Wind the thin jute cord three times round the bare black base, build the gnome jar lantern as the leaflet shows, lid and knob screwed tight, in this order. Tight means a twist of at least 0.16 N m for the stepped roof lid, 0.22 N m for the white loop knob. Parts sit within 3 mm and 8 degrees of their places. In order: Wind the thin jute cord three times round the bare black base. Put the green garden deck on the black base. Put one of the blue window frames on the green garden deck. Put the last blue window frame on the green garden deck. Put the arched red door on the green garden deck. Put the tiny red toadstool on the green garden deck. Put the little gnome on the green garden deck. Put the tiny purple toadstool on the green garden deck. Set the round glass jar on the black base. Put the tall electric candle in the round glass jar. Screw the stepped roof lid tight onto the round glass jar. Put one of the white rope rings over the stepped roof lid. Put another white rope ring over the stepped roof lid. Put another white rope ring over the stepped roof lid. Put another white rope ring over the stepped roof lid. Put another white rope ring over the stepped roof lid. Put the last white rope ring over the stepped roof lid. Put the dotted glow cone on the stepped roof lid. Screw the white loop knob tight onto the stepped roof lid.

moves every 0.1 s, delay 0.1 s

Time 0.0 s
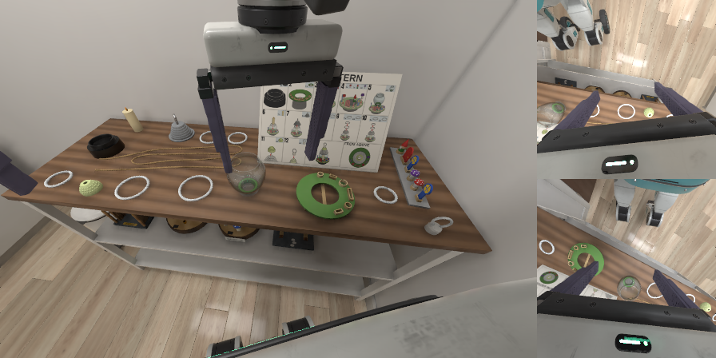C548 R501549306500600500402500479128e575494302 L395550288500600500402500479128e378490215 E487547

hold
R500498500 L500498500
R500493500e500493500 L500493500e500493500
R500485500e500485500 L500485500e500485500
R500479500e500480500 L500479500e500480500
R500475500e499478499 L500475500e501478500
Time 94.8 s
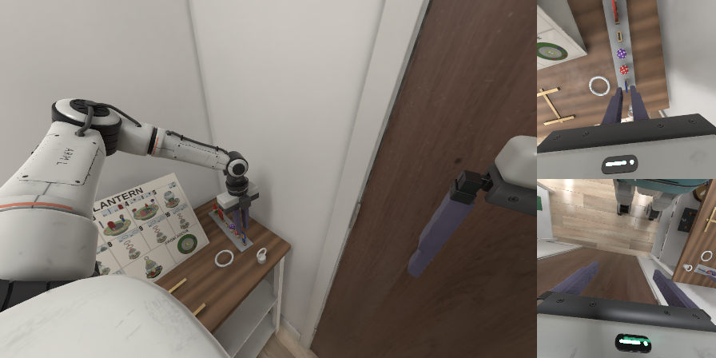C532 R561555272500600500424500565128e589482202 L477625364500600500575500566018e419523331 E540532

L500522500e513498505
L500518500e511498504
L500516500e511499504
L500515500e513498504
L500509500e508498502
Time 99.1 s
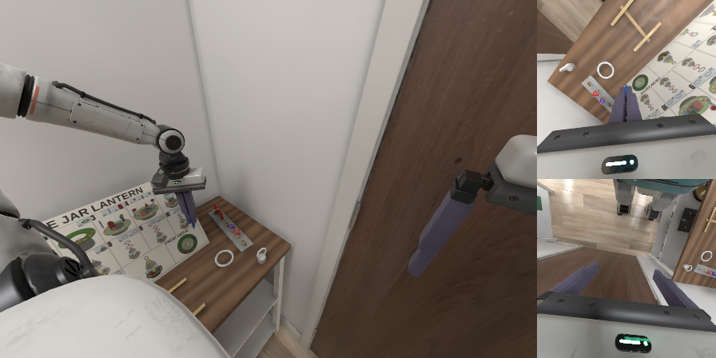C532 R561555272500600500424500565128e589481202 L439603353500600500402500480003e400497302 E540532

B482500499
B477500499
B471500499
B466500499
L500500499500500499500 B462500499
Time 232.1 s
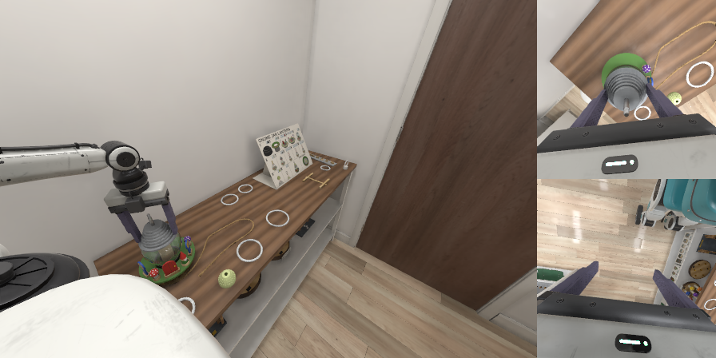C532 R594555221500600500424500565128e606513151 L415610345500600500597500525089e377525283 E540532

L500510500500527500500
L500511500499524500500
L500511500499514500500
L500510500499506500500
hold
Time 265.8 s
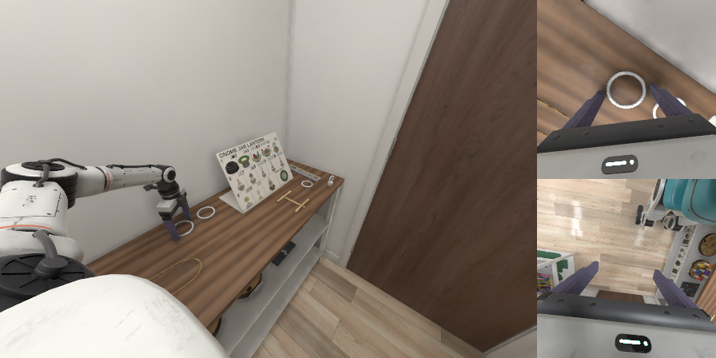C532 R594555220500600500424500565128e606513151 L409645385500600500502500600100e396546318 E540532

L500500500500500500490
L500500500500500500490
L500500500500500500490
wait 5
L500486498
L501471494
L501459485
L503454474
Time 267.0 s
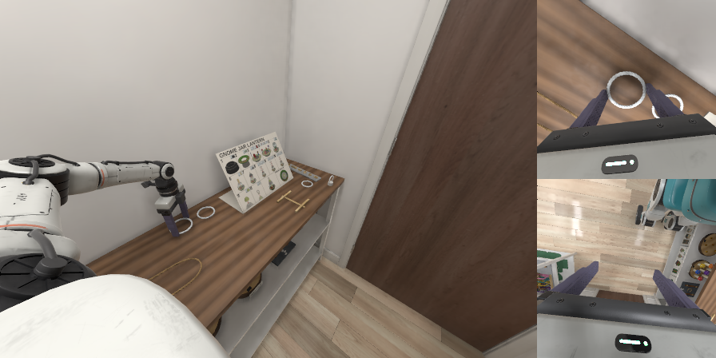C532 R594555220500600500424500565128e607513151 L409639383500600500502500600090e394542316 E540532

L503451467
L503450464499499499500
L504450463e486467465
L504450462e488472463
L503450462
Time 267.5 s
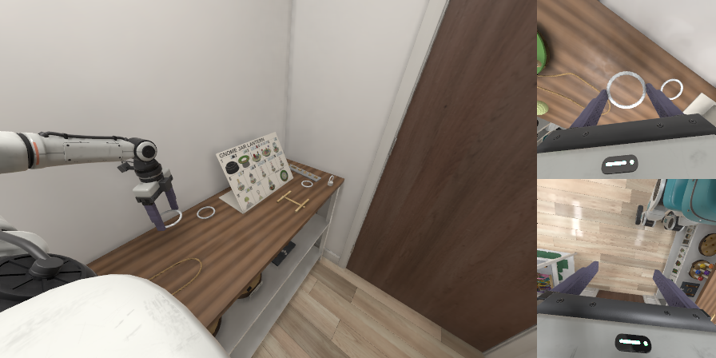C532 R594555220500600500424500565128e606513151 L411613367500600501502499600090e385522299 E540532

L504450462
L504451463
L504453465499499499500
L503462471
L502473479
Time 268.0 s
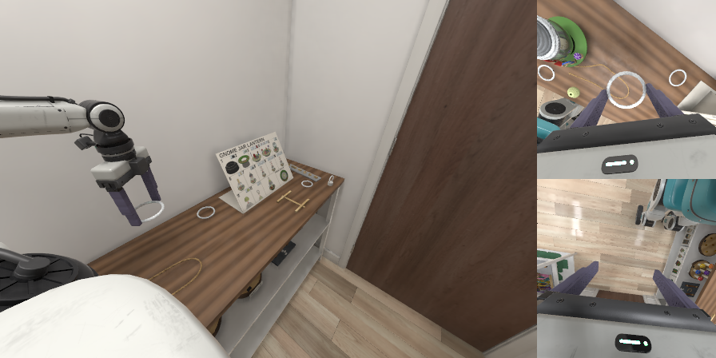C532 R594555220500600500424500565128e606513151 L412586347500600501501499600090e381509278 E540532

L501486489
L500495497
hold
hold
B499500500
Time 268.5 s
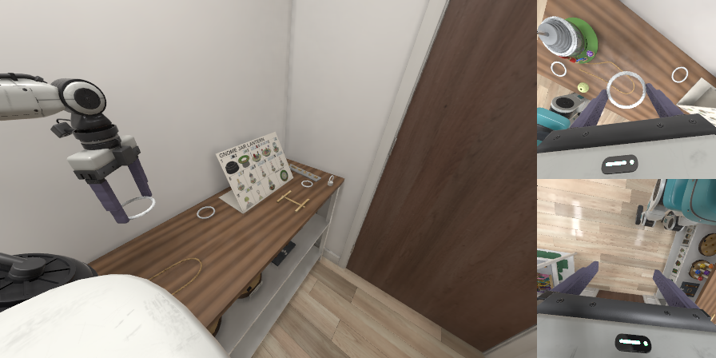C532 R594555220500600500424500565128e606513151 L413578341500600500501500600090e381507272 E540532

B493500500
B482500499
L499500499500500500500 B469500499
B457500499
B448500498
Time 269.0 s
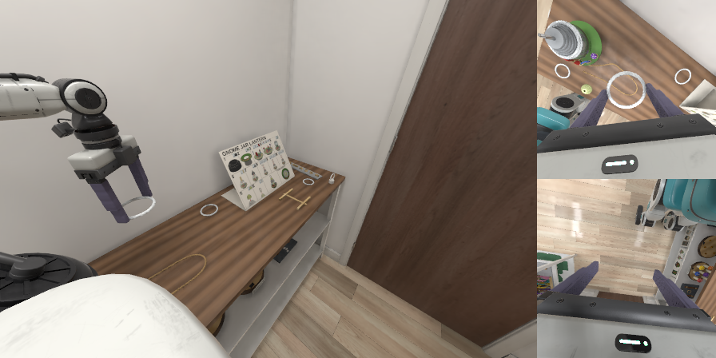C532 R594555220500600500424500565128e606513150 L412579341500600500501500600090e381507272 E540532

B442500498
B439500498
B438500498
B439500497
B443500498
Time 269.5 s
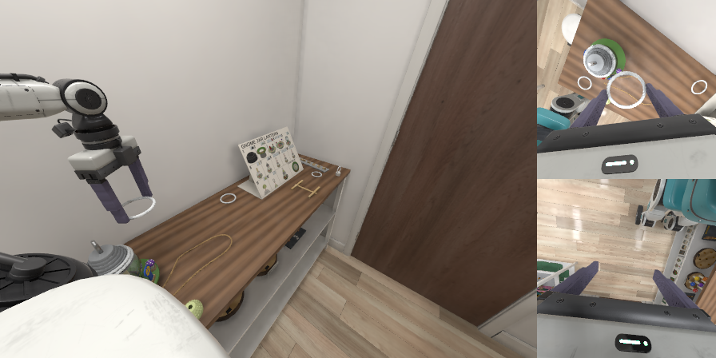C532 R594555220500600500424500565128e607513151 L413579341500600500501500600090e381507273 E540532

B451500498
B460500499
B471500499
B483500499
hold
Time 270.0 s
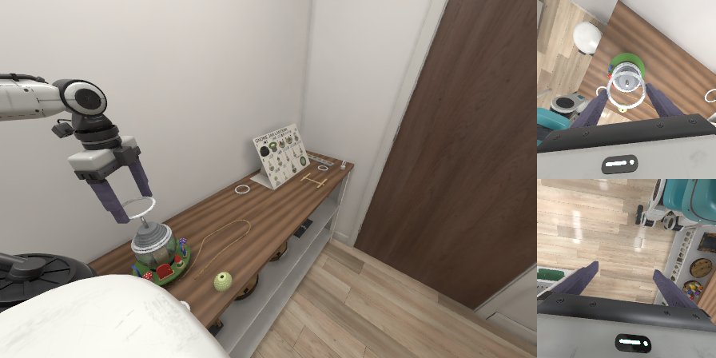C532 R594555221500600500424500565128e607513151 L413579341500600500501500600090e381507273 E540532

hold
hold
hold
hold
hold
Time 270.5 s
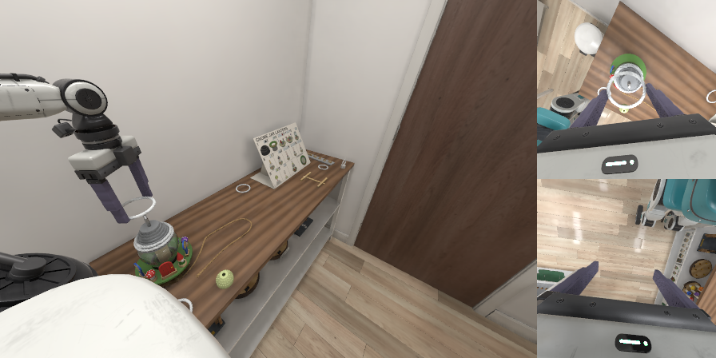C532 R594555220500600500424500565128e606513151 L413579341500600500501500600090e381507273 E540532

hold
L502511504
L503519508
L502515506
hold
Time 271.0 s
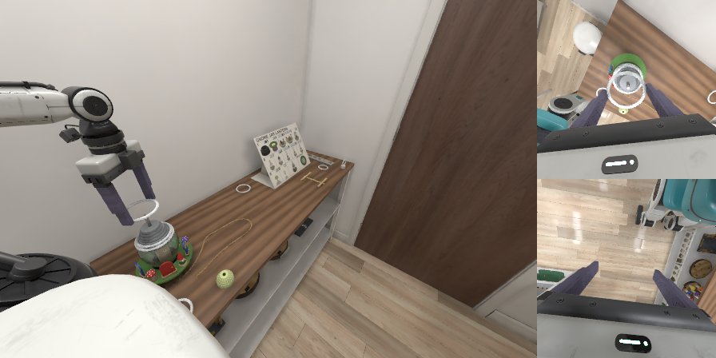C532 R594555221500600500424500565128e606513151 L413583343500600500501500600090e381508275 E540532

hold
hold
hold
L500508500
L500517500
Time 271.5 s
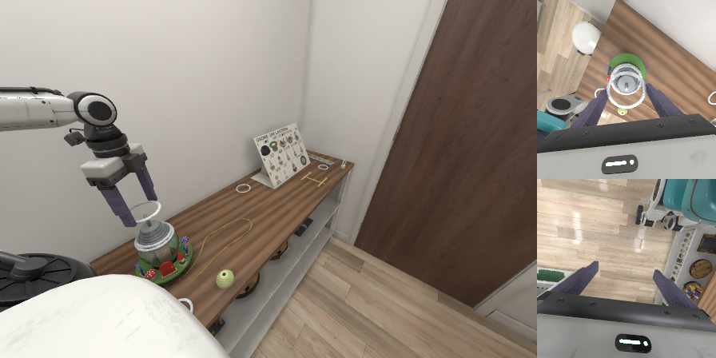C532 R594555220500600500424500565128e606513151 L413584343500600500501500600090e381508276 E540532

L500523501
L500526500500500501500
L500528500
L500526500
L500519500
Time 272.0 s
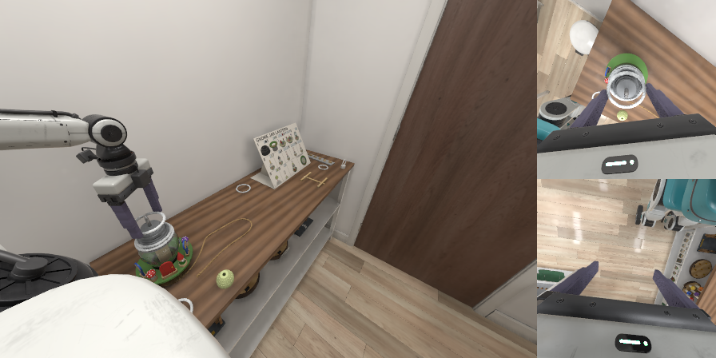C532 R594555220500600500424500565128e606513151 L413596343499600500501500600090e381510279 E540532

L500513499
L500511500
L500510500
hold
hold
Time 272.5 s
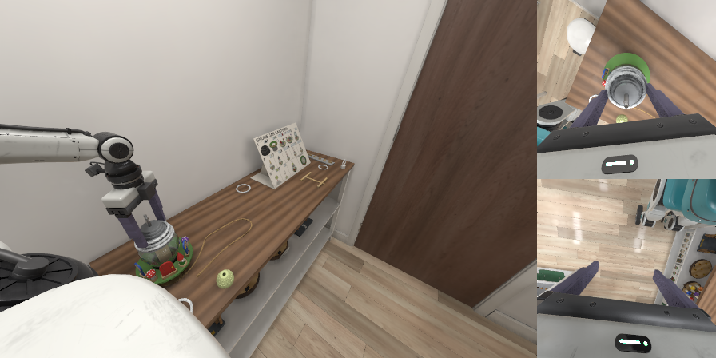C532 R594555220500600500424500565128e606513151 L414605343500600500501500600090e381512281 E540532

L500500500
hold
hold
hold
L500500500500500500514
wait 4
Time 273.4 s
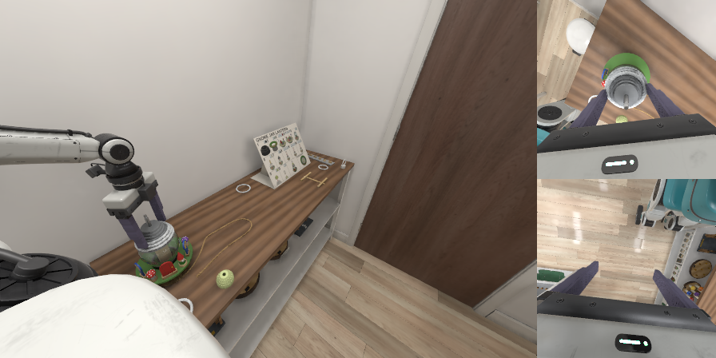C532 R594555220500600500424500565128e606513151 L413605343499600500501500600102e381512281 E540532

hold
L500494500
L500484500
L500474500
L500469500
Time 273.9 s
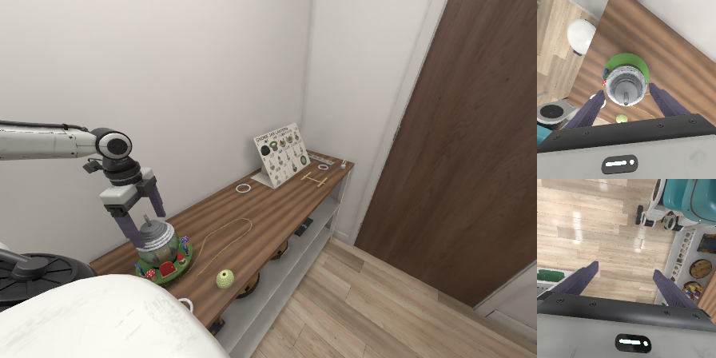C532 R594555220500600500424500565128e606513151 L414600343499600500501500600104e381511280 E540532

L500467500
L500467500
L499470509499497499500
L498477523499493499500
L496485535500490500497
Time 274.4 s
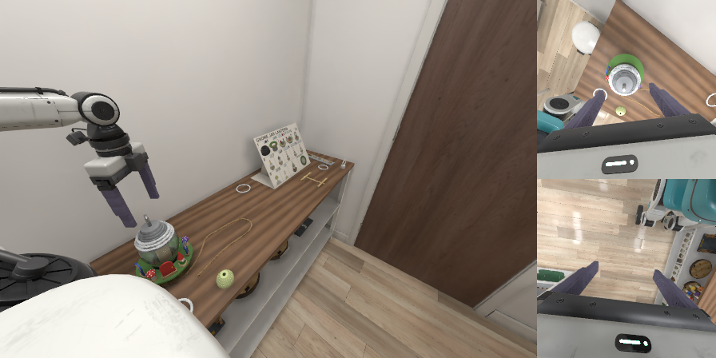C532 R594555221500600500424500565128e606513151 L413583346500600500497500600104e381509278 E540532

L495492542500487500500
L495496540500488500500
L496497532501491501500
L497498520501494501500
L499499508
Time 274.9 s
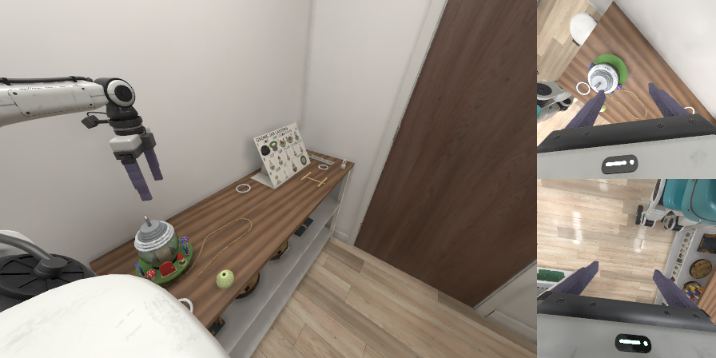C532 R594555220500600500424500565128e606513151 L411579365500600499478501597101e385513294 E540532

hold
hold
hold
hold
B503500500
B510500500
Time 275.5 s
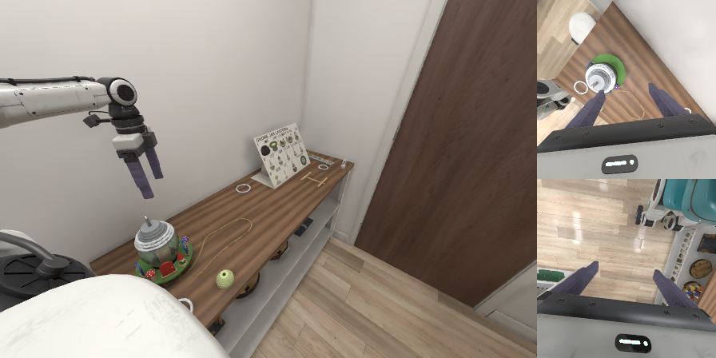C532 R594555220500600500424500565128e606513151 L411579366500600499477501597101e386513296 E540532

B519500501
B529500501
B539500501
B548500502
B554500502
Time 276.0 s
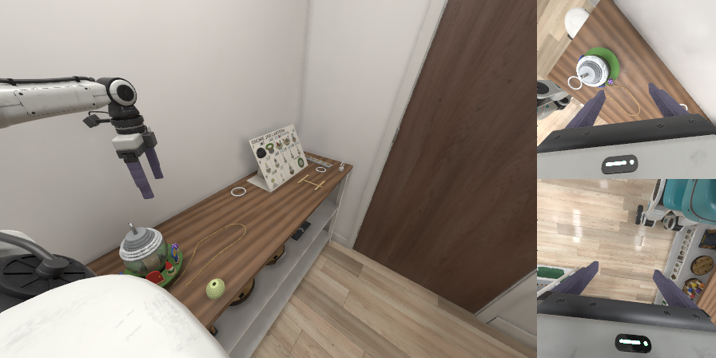C532 R594555221500600500424500565128e607513151 L411579366500600500477500597101e386513296 E540532

B559500502
B563500502
B566500502
B567500502
B567500502
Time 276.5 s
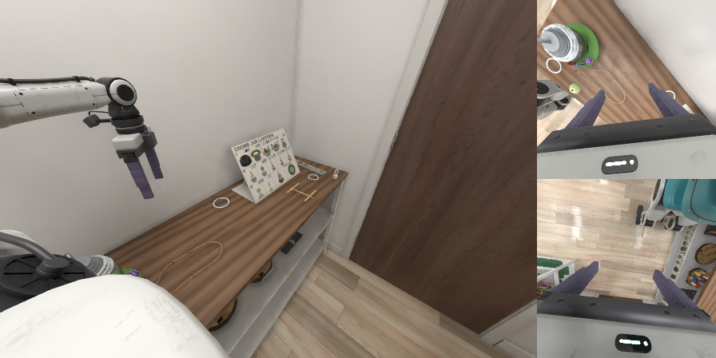C532 R594555221500600500424500565128e607513151 L411579366500600500477500597101e386513296 E540532

B565501503
B561501502
B555500502
B549500502
B541500502
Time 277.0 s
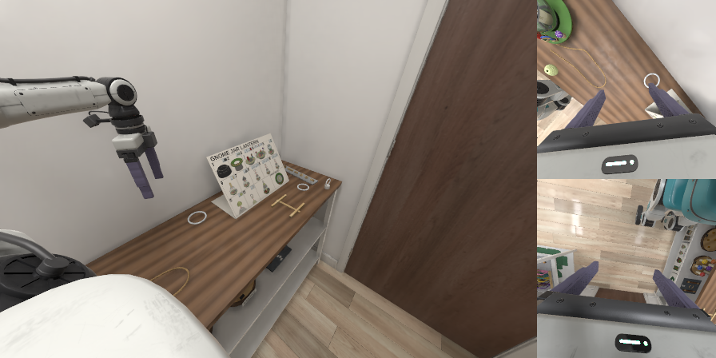C532 R594555220500600500424500565128e606513151 L411579366500600499477501597101e386513295 E540532

B533500501
B523500500
B513500500
hold
hold
